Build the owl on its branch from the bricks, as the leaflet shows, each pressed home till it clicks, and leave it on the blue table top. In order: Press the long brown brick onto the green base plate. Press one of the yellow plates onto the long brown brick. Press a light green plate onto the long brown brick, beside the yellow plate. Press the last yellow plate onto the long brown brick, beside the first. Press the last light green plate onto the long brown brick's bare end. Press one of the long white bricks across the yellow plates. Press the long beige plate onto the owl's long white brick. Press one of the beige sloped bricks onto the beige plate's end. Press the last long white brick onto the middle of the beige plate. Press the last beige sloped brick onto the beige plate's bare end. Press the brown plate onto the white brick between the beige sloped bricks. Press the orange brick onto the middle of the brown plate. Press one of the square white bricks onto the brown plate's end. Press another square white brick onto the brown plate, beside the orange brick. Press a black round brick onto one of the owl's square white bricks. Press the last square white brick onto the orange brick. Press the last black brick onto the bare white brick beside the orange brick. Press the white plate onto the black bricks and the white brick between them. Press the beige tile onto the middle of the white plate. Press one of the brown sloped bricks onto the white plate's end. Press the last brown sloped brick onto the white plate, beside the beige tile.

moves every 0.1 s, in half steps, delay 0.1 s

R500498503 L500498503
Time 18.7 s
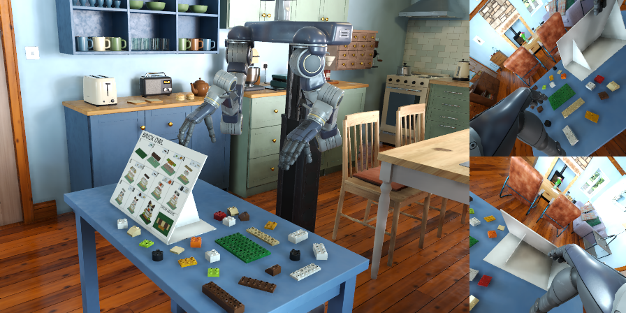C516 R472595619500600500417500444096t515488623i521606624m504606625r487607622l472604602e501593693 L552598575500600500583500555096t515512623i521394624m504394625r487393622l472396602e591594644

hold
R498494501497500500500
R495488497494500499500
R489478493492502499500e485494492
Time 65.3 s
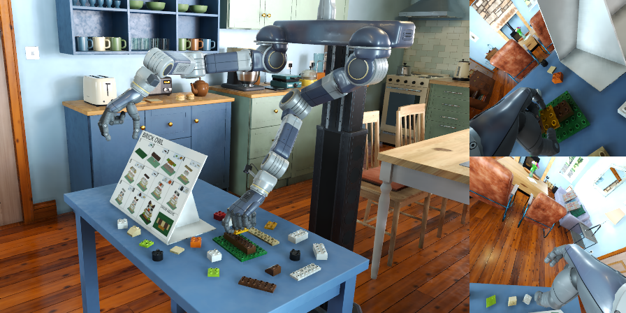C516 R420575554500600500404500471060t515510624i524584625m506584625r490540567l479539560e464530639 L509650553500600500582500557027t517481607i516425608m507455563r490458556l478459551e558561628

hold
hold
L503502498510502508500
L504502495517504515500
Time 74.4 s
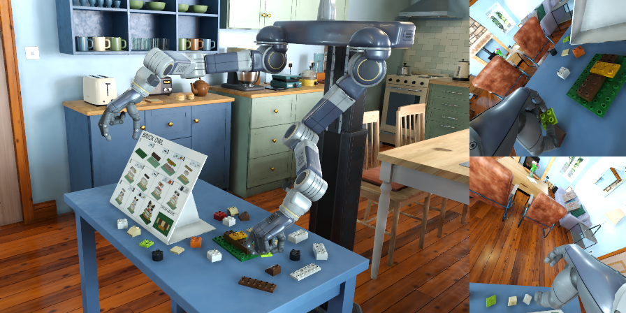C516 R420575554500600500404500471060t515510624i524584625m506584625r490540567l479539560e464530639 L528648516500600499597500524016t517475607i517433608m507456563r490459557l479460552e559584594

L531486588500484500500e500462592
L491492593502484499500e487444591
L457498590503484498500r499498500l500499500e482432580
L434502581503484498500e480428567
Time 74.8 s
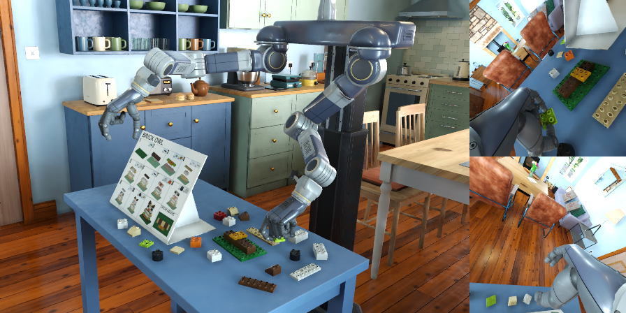C516 R420575554500600500404500471060t515510624i524584625m506584625r490540567l479539560e464530639 L535645533500600499593501536016t517475607i517433608m507455563r490459556l478459551e560576614

L424504573502486499500e477428552
L419506565500486500500e473432538
L418508558500484500500e470434523
L424508549500486500500e471444510
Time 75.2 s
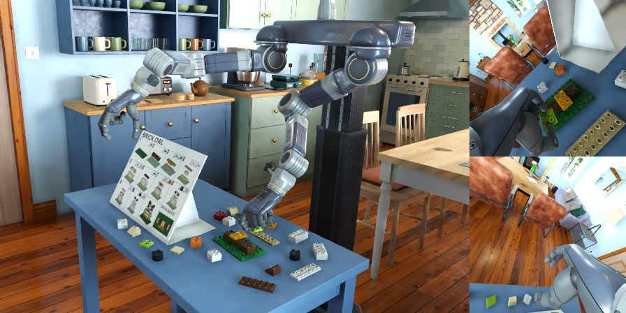C516 R420575554500600500404500471060t515510624i524584625m506584625r490540567l479539560e464530639 L518646549501600500588499547016t517475607i517433608m507455563r490457556l478458551e555561626

L437508538500488500500e473456499
L453508527498492501500e477470494
L468508517498494501500e482482491
L484508508
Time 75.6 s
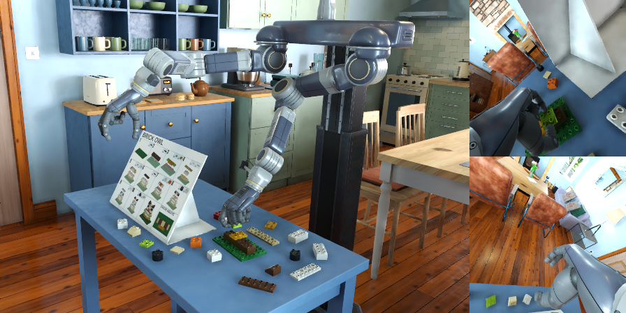C516 R420575554500600500404500471060t515510624i524584625m506584625r490540567l479539560e464530639 L504648558501600500584500555016t517475607i517433608m507455563r490457556l478458551e550551627

L495506503
hold
L503500501
hold
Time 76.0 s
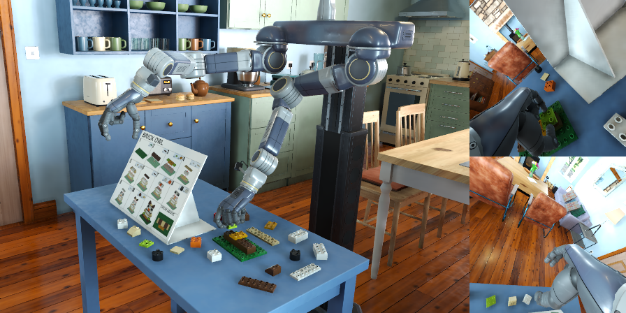C516 R420575554500600500404500471060t515510624i524584625m506584625r490540567l479539560e464530639 L501650559501600500583500556016t517475607i517433608m507455563r490457556l478458551e549550627

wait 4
L504502495509498506500
L505506489517498510500
L504510492
L503514498504500502500
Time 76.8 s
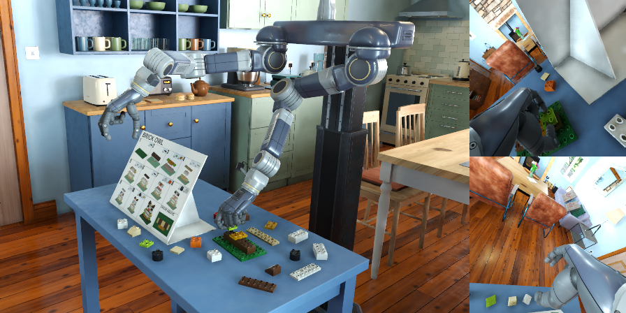C516 R420575554500600500404500471060t515510624i524584625m506584625r490540567l479539560e464530639 L501650559497600506583499556016t517475607i517433608m507455563r490457556l478458551e549553625

L503512501
L504508499
L502506499
L502506499
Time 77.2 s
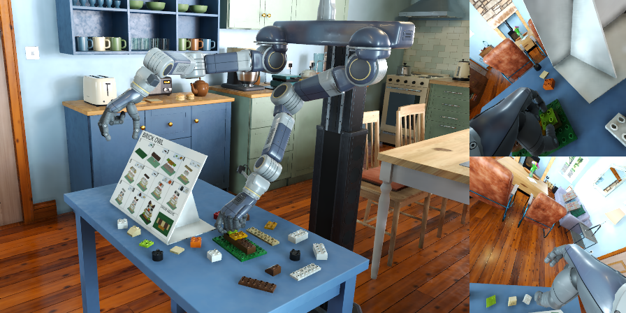C516 R420575554500600500404500471060t515510624i524584625m506584625r490540567l479539560e464530639 L502653558496600507583499556016t517475607i517433608m507455563r490457556l478458551e549556624

hold
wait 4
Lt501483493i503517492
Lt502479490i504520489
L503506501502500499500t502478490i504521489
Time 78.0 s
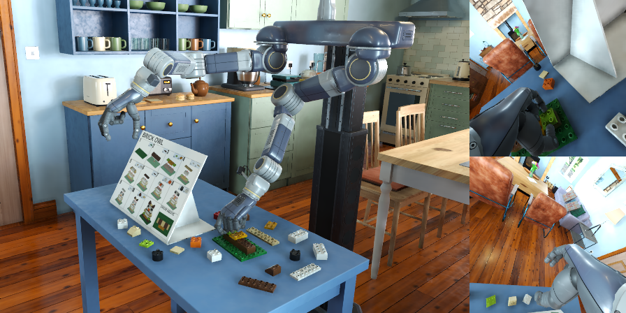C516 R420575554500600500404500471060t515510624i524584625m506584625r490540567l479539560e464530639 L501654558496600507583499556016t517475607i517433608m507455563r490457556l478458551e550556624

L504510499t502477489
L504516499503500498500
L503520501502500496500
L503522501502500496500
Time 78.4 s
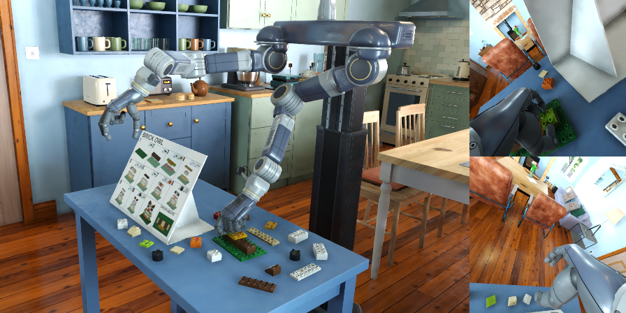C516 R420575554500600500404500471060t515510624i524584625m506584625r490540567l479539560e464530639 L501655558497600508583498556016t517475607i518433607m507455563r490457556l478458551e549556622

L503522501
Lt502478492r500500499
L503518501
L503508501498500501500
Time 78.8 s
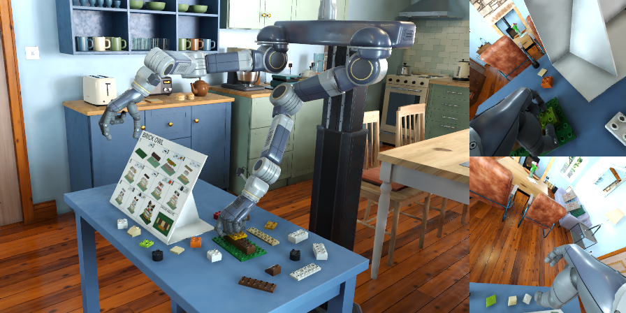C516 R420575554500600500404500471060t515510624i524584625m506584625r490540567l479539560e464530639 L501655558498600509582496557015t518475605i518434606m507455563r490457556l478458551e547556621

L503500501496500505500
L503498501
hold
hold
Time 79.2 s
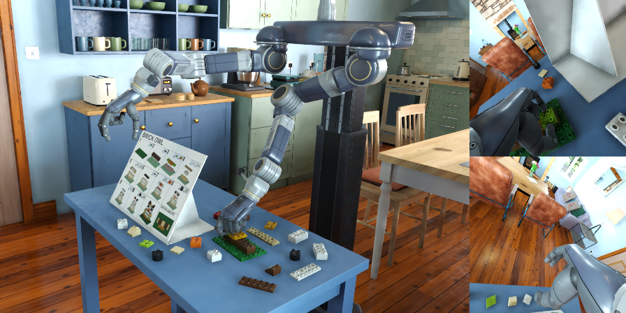C516 R420575554500600500404500471060t515510624i524584625m506584625r490540567l479539560e464530639 L501655558496600508582498557015t517475607i518434607m507455563r490457556l478458551e549557623

Lt502478489
Lt502483493i503516493
Lt501494498i501506498
L503500501t500501500i499500500
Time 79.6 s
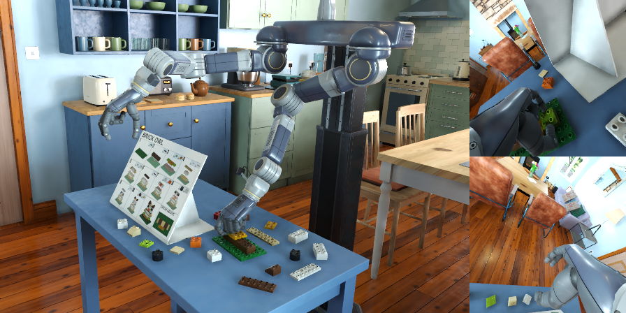C516 R420575554500600500404500471060t515510624i524584625m506584625r490540567l479539560e464530639 L501655558496600508582498557015t517475607i518434607m507455563r490457556l478458551e549557623

L503500501500500500500t499502500i499498500
Lt499504500i500498500
Lt499504500i500497500
L503496501t500503500
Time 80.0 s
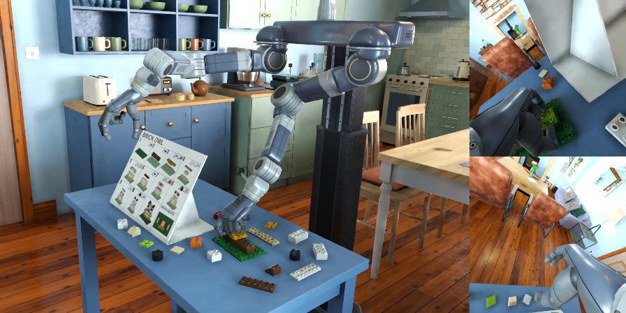C516 R420575554500600500404500471060t515510624i524584625m506584625r490540567l479539560e464530639 L501655558496600508582498557019t517477607i518432607m507455563r490457556l478458551e549556623

L503478501492500496500t500501500i499497500m500500501r500500501l500500501
L504466502484500494500m500501505r500502504l501502503e492460517
L502474503488500496500t500499500m500500506r500501503l501503504e495470513
L503490501t500499499m500500506r500502506l500501503e497490502
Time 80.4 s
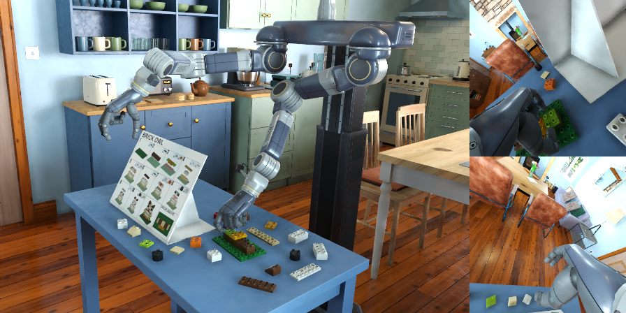C516 R420575554500600500404500471060t515510624i524584625m506584625r490540567l479539560e464530639 L502651558499600502582500557023t517480607i517428608m507456565r490458557l478459552e549552625

Lm500500506l500500502e496496498
Lr500500504l500500502
Lm500500503r500500502
Lt500496500i500504500r500500503l501501504
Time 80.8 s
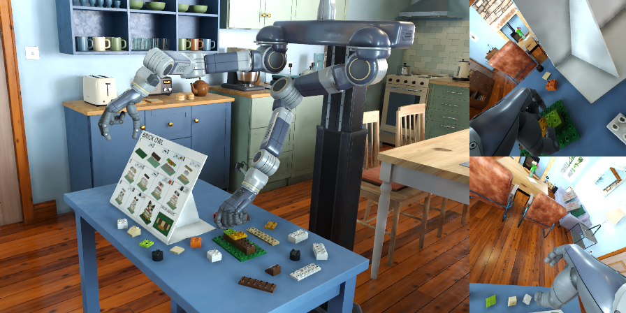C516 R420575554500600500404500471060t515510624i524584625m506584625r490540567l479539560e464530639 L502650558500600500582500557022t517479606i517428608m507456573r490460563l478460556e549551626

Lt500495500i500505500
Li500505500
Li500505500
Lt500498500i500505500
